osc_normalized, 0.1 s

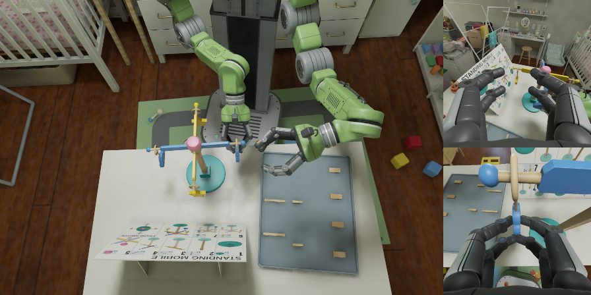R 511 82 192, 69 15 -71, 21 -98 0, 6, tips 18 -11 146, 18 10 146, -18 3 143, -18 -7 144. L 613 180 397, 38 -87 -31, -91 -42 5, 42, tips 19 29 147, 18 -29 147, -18 -29 147, -18 29 147. Base. Camera 940 186 1201, -38 -14 -91, -20 98 -7

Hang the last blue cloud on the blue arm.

[0.000, 0.002, -0.018, 0.000, 0.000, 0.000, 1.00, 0.000, 0.000, 0.000, 0.000, 0.000, 0.000, 0.000, 0.000, 0.000, 0.000, 0.000, 0.000, 0.000, 0.000, 0.000, 0.000, 0.000, 0.000, 0.33, 0.000, 0.000, 0.000, 0.000, 0.000, 0.000, 0.000, 0.000, 0.000, 0.000, 0.000, 0.000, 0.000, 0.000, 0.000]
